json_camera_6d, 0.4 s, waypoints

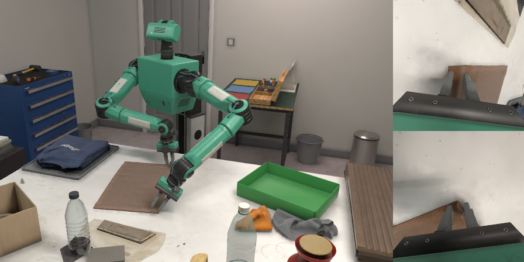R -144 173 1989, 10 93 34, 94 2 -33, 24. L -171 322 1580, -57 80 20, -82 -57 -7, 24. Base. Camera 1687, 2 -94 -35
{"right": {"position": [-0.144, 0.173, 1.989], "rotation": [0.318, -0.359, 0.877, 0.942, 0.018, -0.334], "gripper": 0.024}, "left": {"position": [-0.171, 0.322, 1.580], "rotation": [-0.056, 0.208, -0.976, -0.820, -0.568, -0.074], "gripper": 0.024}, "base": [0.000, 0.000, 0.000]}

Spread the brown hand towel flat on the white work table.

{"right": {"position": [-0.141, 0.157, 1.980], "rotation": [0.318, -0.363, 0.876, 0.941, 0.006, -0.339], "gripper": 0.030}, "left": {"position": [-0.156, 0.311, 1.573], "rotation": [-0.066, 0.227, -0.972, -0.858, -0.511, -0.061], "gripper": 0.028}, "base": [0.000, 0.000, 0.000]}
